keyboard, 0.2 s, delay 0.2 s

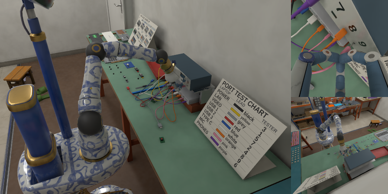R 181 744 1160, 47 86 20, 65 -19 -74, 0, tips 0 -7 134, 6 4 131, -7 6 134. Base. Camera 1722, -2 57 82, 100 3 0

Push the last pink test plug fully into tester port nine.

> d3 r1 w2 z7
